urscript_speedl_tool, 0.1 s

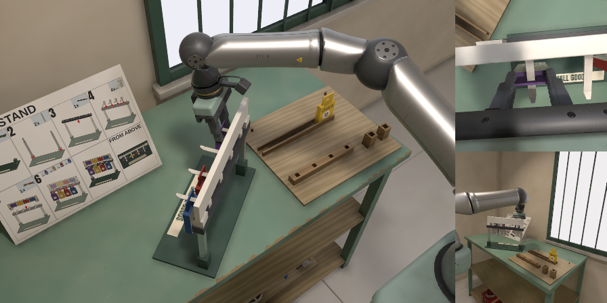R -13 775 724, 21 97 -7, -32 0 -95, 39. Camera 980, 0 76 65, 100 0 0

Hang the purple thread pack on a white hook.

speedl(in_tool([0.005, -0.002, 0.011, 0.00, 0.00, 0.00]), a=5)
rq_move(169)
